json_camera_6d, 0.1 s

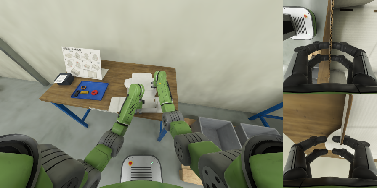R 159 -78 910, 11 17 98, -99 2 10, 11, tips 18 -13 131, 18 14 131, -18 13 130, -18 -13 130. L -25 131 765, 1 61 79, 0 -79 61, 0, tips 19 7 129, 18 -7 129, -18 -7 130, -18 8 129. Base. Head 0 52. Camera 729, 0 -62 -79
{"right": {"position": [0.159, -0.078, 0.910], "rotation": [-0.002, 0.986, -0.166, -0.994, 0.015, 0.104], "gripper": 0.011, "thumb": [0.018, -0.013, 0.131], "index": [0.018, 0.014, 0.131], "middle": [-0.018, 0.013, 0.130], "ring": [-0.018, -0.013, 0.130]}, "left": {"position": [-0.025, 0.131, 0.765], "rotation": [-1.000, 0.006, 0.011, 0.003, -0.791, 0.612], "gripper": 0.000, "thumb": [0.019, 0.007, 0.129], "index": [0.018, -0.007, 0.129], "middle": [-0.018, -0.007, 0.130], "ring": [-0.018, 0.008, 0.129]}, "base": [0.000, 0.000, 0.000], "head": [0.000, 0.907]}

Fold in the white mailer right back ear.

{"right": {"position": [0.158, -0.068, 0.882], "rotation": [-0.002, 0.985, -0.174, -0.994, 0.016, 0.104], "gripper": 0.010, "thumb": [0.018, -0.013, 0.131], "index": [0.018, 0.013, 0.130], "middle": [-0.018, 0.014, 0.130], "ring": [-0.018, -0.013, 0.130]}, "left": {"position": [-0.025, 0.138, 0.771], "rotation": [-1.000, -0.001, 0.007, 0.005, -0.786, 0.619], "gripper": 0.000, "thumb": [0.018, -0.007, 0.118], "index": [0.018, 0.017, 0.112], "middle": [-0.018, 0.017, 0.112], "ring": [-0.018, -0.016, 0.112]}, "base": [0.000, 0.000, 0.000], "head": [-0.001, 0.907]}
